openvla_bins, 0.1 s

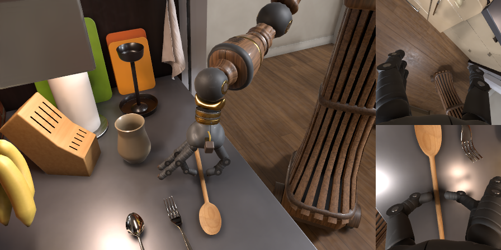R 33 127 739, -8 94 34, -99 -4 -12, 22, tips 0 -21 129, 23 101 131, 0 19 131, -23 101 131. L 658 107 453, -27 80 54, -84 -47 28, 126, tips 0 76 145, 23 -74 147, 0 -74 147, -23 -74 147. Camera 586, -2 -78 -63

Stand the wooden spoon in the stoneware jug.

128 128 130 128 128 128 43 128 128 128 128 128 128 128 128 128 128 128 128 127 127 129 128 128 128 255 128 128 128 128 128 128 128 128 128 128 128 128
